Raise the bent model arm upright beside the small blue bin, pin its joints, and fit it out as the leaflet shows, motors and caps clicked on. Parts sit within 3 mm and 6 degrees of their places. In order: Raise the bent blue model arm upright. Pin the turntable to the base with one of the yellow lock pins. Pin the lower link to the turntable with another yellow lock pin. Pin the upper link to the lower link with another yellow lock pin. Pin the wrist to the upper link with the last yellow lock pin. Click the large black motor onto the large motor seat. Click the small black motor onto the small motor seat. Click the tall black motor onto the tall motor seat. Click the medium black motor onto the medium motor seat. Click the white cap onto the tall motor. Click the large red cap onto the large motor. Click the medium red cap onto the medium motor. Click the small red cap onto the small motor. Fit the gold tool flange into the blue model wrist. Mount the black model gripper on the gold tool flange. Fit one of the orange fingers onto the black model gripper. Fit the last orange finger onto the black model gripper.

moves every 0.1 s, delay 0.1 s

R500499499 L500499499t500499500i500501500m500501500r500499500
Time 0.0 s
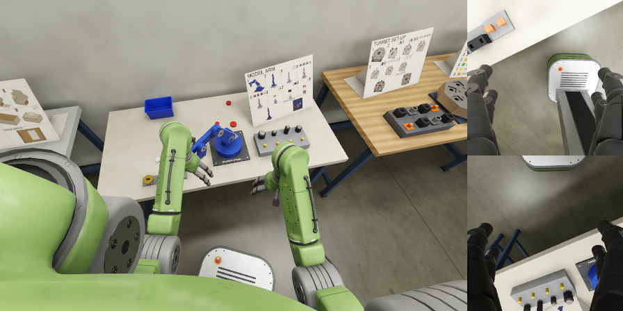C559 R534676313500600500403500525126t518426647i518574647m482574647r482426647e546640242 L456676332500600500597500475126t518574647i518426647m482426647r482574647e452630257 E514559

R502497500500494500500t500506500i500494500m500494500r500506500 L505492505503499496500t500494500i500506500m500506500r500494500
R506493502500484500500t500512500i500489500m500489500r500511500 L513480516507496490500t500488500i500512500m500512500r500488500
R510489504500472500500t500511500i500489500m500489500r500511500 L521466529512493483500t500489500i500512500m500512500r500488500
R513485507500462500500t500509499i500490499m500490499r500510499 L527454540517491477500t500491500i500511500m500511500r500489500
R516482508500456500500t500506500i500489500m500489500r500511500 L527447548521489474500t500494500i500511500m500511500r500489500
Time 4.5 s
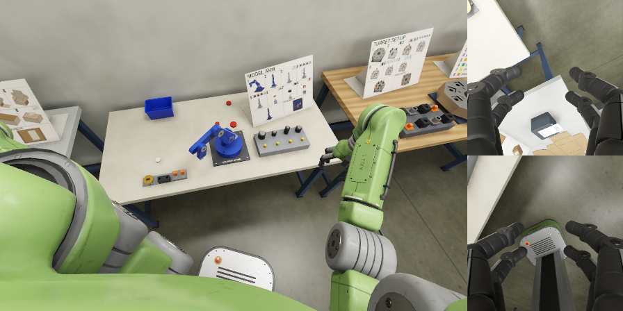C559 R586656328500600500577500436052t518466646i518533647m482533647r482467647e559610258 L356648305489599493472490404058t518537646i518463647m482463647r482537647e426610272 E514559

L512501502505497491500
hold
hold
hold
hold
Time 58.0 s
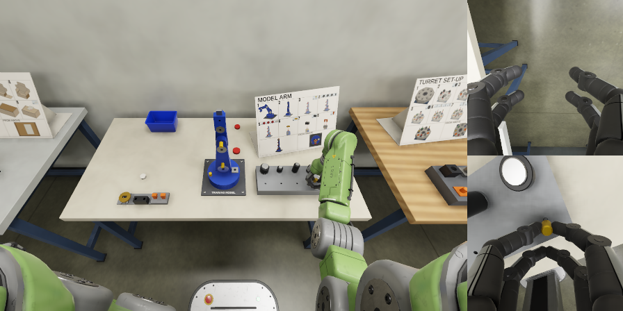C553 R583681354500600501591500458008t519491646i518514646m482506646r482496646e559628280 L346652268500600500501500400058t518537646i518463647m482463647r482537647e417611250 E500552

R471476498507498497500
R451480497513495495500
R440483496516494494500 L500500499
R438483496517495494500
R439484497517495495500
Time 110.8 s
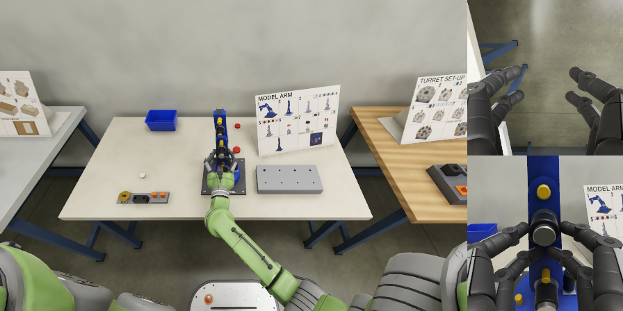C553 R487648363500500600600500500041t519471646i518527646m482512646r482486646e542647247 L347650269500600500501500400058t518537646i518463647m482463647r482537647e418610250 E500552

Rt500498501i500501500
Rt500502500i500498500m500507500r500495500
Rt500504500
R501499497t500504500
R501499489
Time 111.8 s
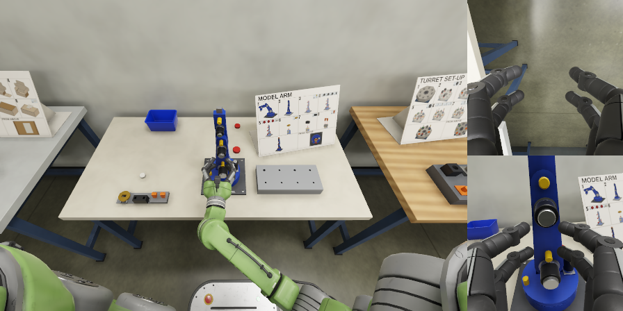C553 R485651354506508600600506493029t519477645i518521645m482520645r482479644e544647245 L346650269500600500501500400058t518537646i518463647m482463647r482537647e417610251 E500552

R478519498480520520500
R479518498481522521500
R481515497482523522500
R484513497484523524500
R486512499485525525500
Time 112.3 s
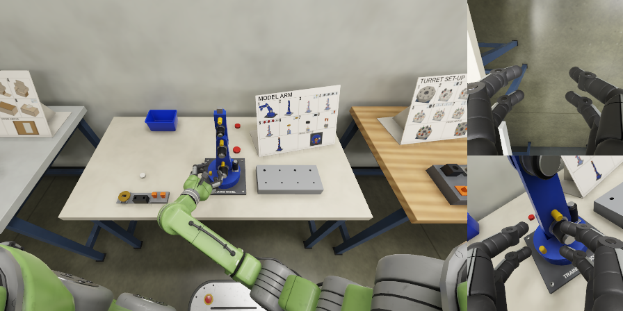C553 R475661352531545583581533452039t519472646i518527646m482527646r482473646e523641258 L347650269500600500501500400058t518537646i518463647m482463647r482537647e418610250 E500552

R487511499486525525500
R488509499487526525500
R490509499487526525500
R490509499488526525500
R490509498488526524500
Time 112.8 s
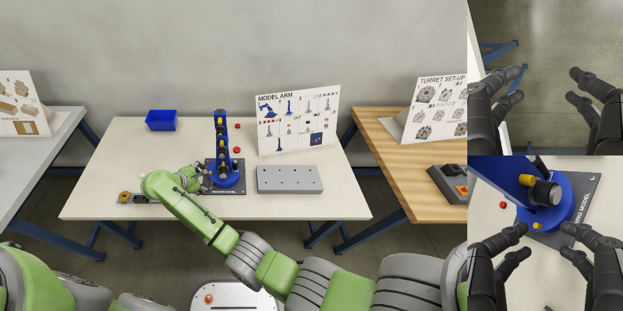C553 R468668351535578552530543415039t519472646i518527646m482527646r482473646e508631271 L347650269500600500501500400058t518537646i518463647m482463647r482537647e418610250 E500552

R491509498486525524500
R490509498485524524500
R489512497484523523500
R488513496482521521500
R489513495483516517500
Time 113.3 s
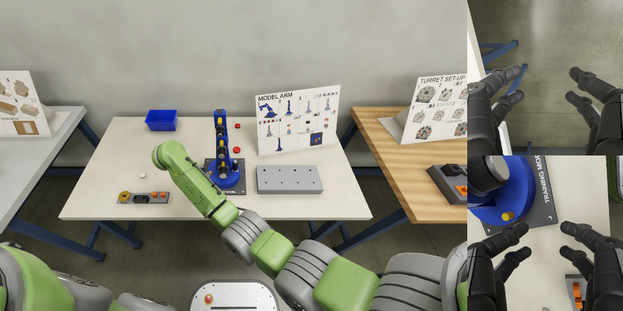C553 R461675349514598517474520405039t519472646i518527646m482527646r482473646e506625283 L347650268500600500501500400058t518537646i518463647m482463647r482537647e418610250 E500552

R491511495487511513500
R495506497493506507500
hold
R501499499
hold
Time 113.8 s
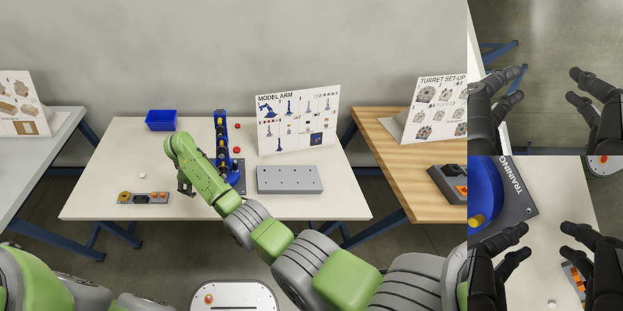C553 R457679347501600500459500409039t519472646i518527646m482527646r482473646e507622289 L347650268500600500501500400058t518537646i518463647m482463647r482537647e418610250 E500552

R501500499
hold
B503500503
B510501511
B521502523
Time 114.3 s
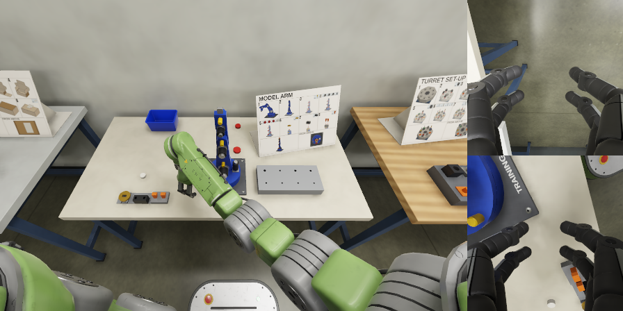C553 R457679347501600500459500409039t519472646i518527646m482527646r482473646e508622289 L347650269500600500501500400058t518537646i518463647m482463647r482537647e418610250 E500552

B532504534
B542505544
B549506552
B553507557
B555508560
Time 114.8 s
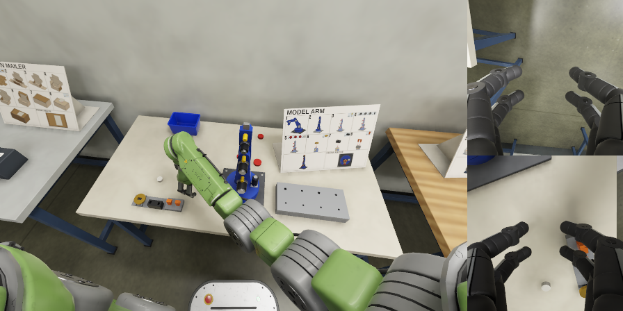C553 R457679347501600500459500409039t519472646i518527646m482527646r482473646e509622286 L346650269500600500501500400058t518537646i518463647m482463647r482537647e418610249 E500552

B554507559
B552507556
B547506550
B539505543
B530503533
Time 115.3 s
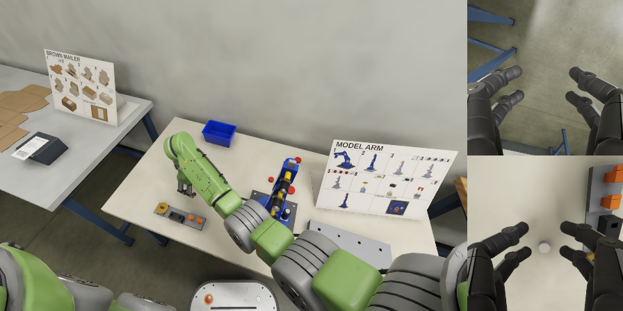C553 R457679347501600500460500409039t519472646i518527646m482527646r482473646e509622285 L347650268501600500501500400058t518537646i518463647m482463647r482537647e419610248 E500552

B519502521
B508501509
hold
hold
hold
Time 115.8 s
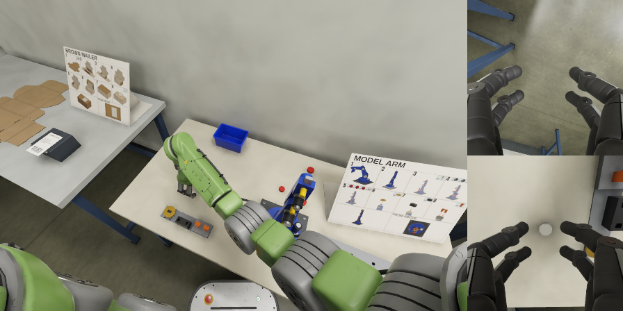C553 R457679346501600500460500409039t519472646i518527646m482527646r482473646e508622287 L347650267501600500501500400058t518537646i518463647m482463647r482537647e418610249 E500552

hold
hold
hold
hold
hold
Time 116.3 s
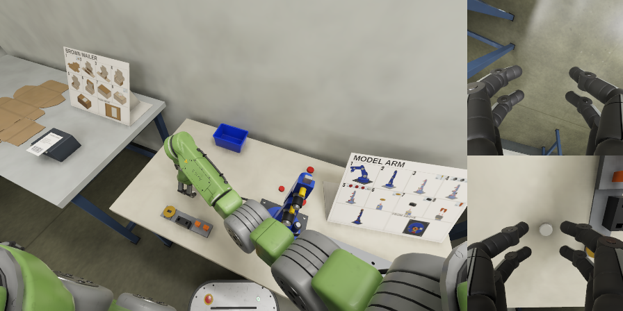C553 R457679347501600500459500409039t519472646i518527646m482527646r482473646e508622288 L347650268501600499501499400058t518537646i518463647m482463647r482537647e418610250 E500552

hold
hold
R501511500
R501523499
R502529499500500501500
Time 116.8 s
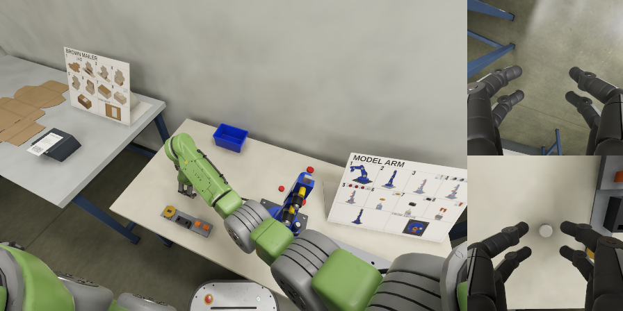C553 R457682347501600500460500409039t519472646i518527646m482527646r482473646e507622289 L347650268500600500501500400058t518537646i518463647m482463647r482537647e418610250 E500552

R501528499
R501525499
R501521499
R501511499
hold
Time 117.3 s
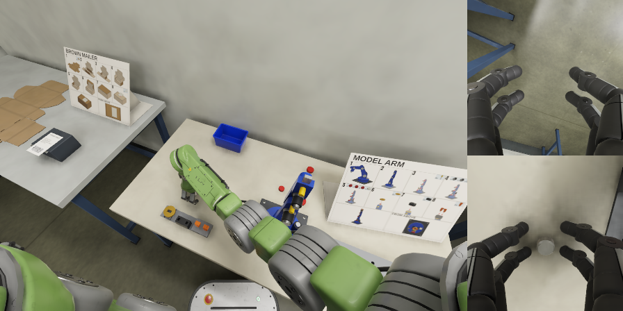C553 R457696347500600500460500409039t519472646i518527646m482527646r482473646e507623289 L347650268500600500501500400058t518537646i518463647m482463647r482537647e418610250 E500552

hold
hold
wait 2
R501502500t500504500i500496500m500495500r500504500
R501503500499499500500
R501502500t500504500i500496500r500504500
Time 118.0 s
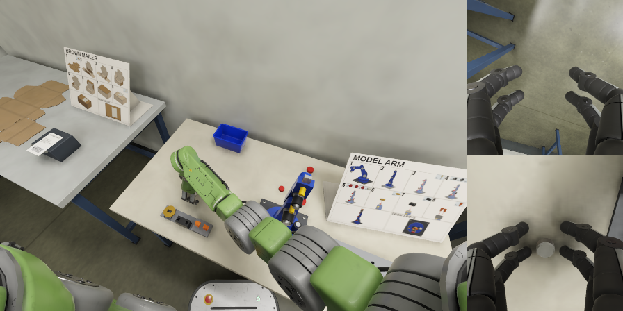C553 R457696347500600500460500409037t519473646i518526646m482527646r482473646e508624289 L347650268500600500501500400058t518537646i518463647m482463647r482537647e418610250 E500552

R501500499500500501500t500504500i500496500m500495500r500504500
Rt500504500i500496500m500495500r500504500
R501499499t500504500i500496500m500495500r500504500
Rt500504500i500496500m500495500r500504500
Rt500504500i500496500m500501500r500499500
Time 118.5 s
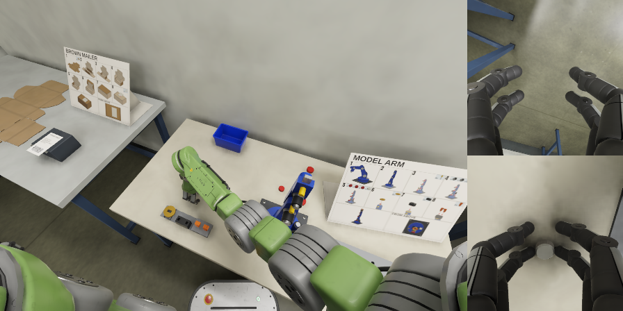C553 R457697347499600499460499408024t519480646i518520646m482520647r482479646e508623289 L347650268500600500501500400058t518537646i518463647m482463647r482537647e418610250 E500552

Rt500504500i500496500m500501500r500499500
Rt500504500i500496500
Rt500504500i500496500
Rt500504500i500496500
Rt500504500i500496500
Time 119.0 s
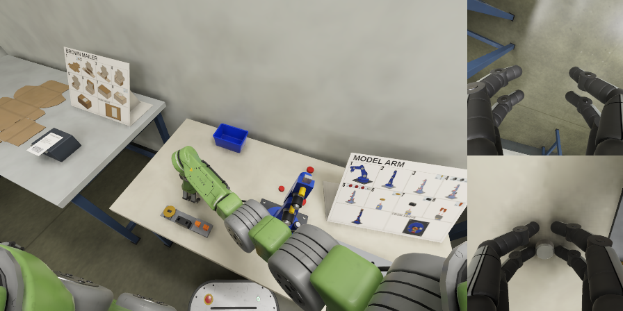C553 R457697347499600499460499408012t519486646i518514646m482520647r482478646e508623289 L347650268500600500501500400058t518537646i518463647m482463647r482537647e418610250 E500552

Rt500504500i500496500
Rt500504500i500496500
Rt500504500i500496500
Rt500504500i500495500
Rt500503500i500495500
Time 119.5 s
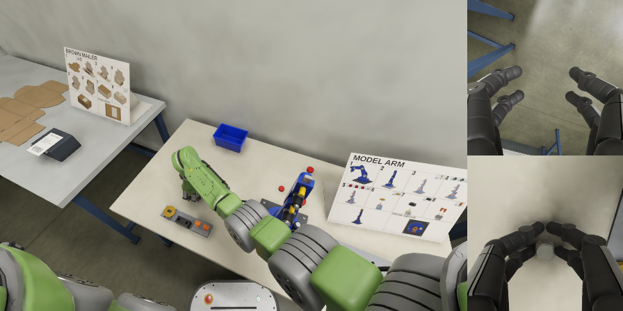C553 R457697347499600499460499408002t519492646i518509646m482520647r482478646e508623289 L347650268500600500501500400058t518537646i518463647m482463647r482537647e418610250 E500552

Rt500511495i500483492m500481493r500518494
Rt500524485i500466477m500463480r500537481
Rt500532476i500457463m500453468r500547469
Rt500531477r500546470
R501498499m500455469
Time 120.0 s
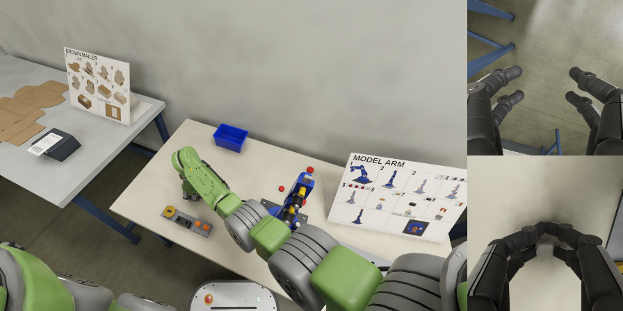C553 R457697347499600499460499408000t519496645i518505646m482517646r482481646e508623289 L347650268500600500501500400058t518537646i518463647m482463647r482537647e418610250 E500552

R501491499t499529479i500458465
R501481499
R500469499
R501462498
R501464499t500529479
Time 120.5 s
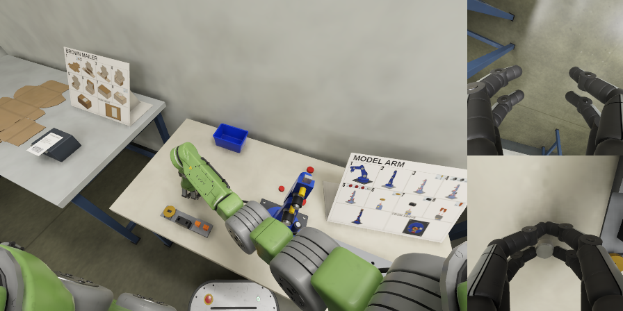C553 R457690347499600500460499408000t518497645i518505646m482516645r482481646e508624288 L347650268501600500501500400058t518537646i518463647m482463647r482537647e418610250 E500552

R501472499
R501485500
hold
hold
R501499499
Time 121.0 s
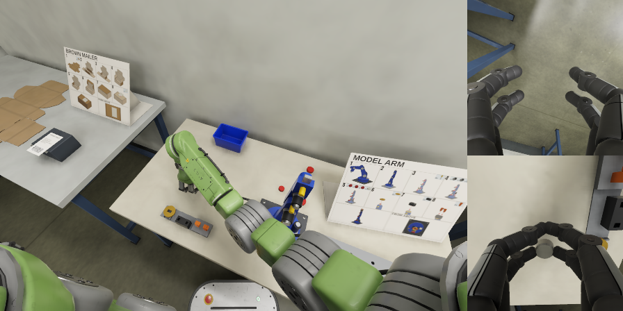C553 R457678347499600500460499408000t518497645i518505646m482516645r482481645e508622289 L347650268501600500501500400058t518537646i518463647m482463647r482537647e418610250 E500552

hold
B496496503
B487489508
B477480515
R503496495 B468472520
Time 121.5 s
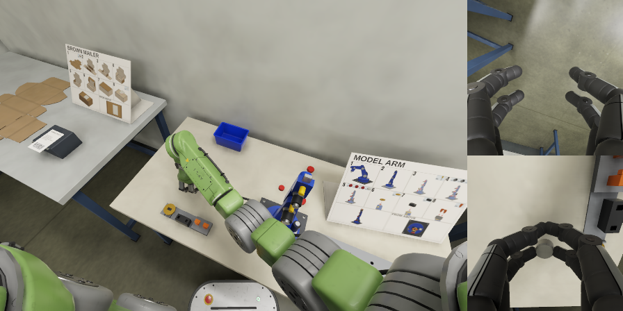C553 R458679346500600499460499408000t518497645i518505646m482516645r482481645e509622288 L348651267501600499500499400058t518537646i518463647m482463647r482537647e419610249 E500552

B461465525
B455460528
B452457531
B452457531
B454458530
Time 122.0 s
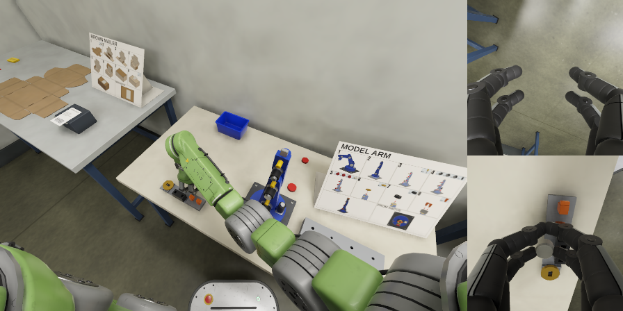C553 R457678347499600500460499408000t518497645i518505646m482516645r482481645e507622292 L347650268500600500501500400058t518537646i518463647m482463647r482537647e416610254 E500552

B458462527
B463467524
B470474519
B480482513
B490491506
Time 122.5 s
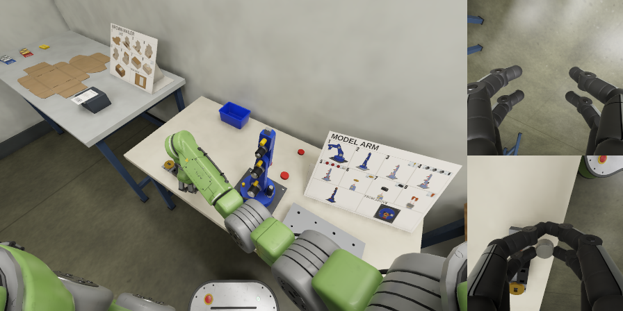C552 R457678348499600500460499408000t518497645i518505646m482516645r482481645e506622292 L346650269500600500501500400058t518537646i518463647m482463647r482537647e416610253 E500552

hold
hold
hold
hold
hold
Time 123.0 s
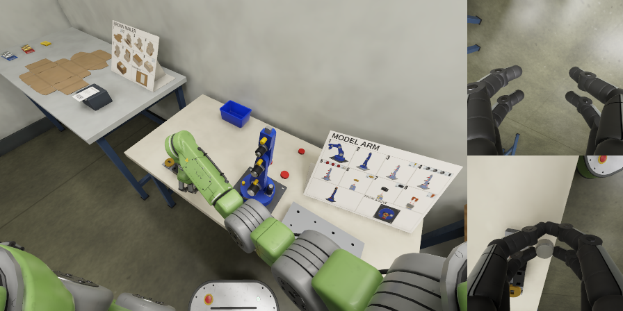C553 R458678347500600499460499408000t518497645i518505646m482516645r482481645e508622288 L347650268501600499501499400058t518537646i518463647m482463647r482537647e419610249 E500552

hold
hold
hold
hold
hold
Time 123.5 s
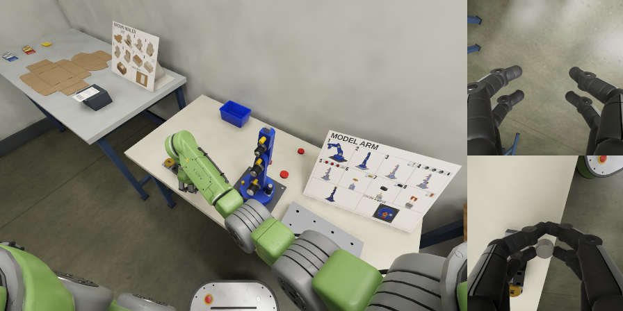C553 R457678347499600499460499408000t518497645i518505646m482516645r482481645e508622289 L347650268501600500501500400058t518537646i518463647m482463647r482537647e418610250 E500552

hold
hold
hold
L501499499
hold
hold
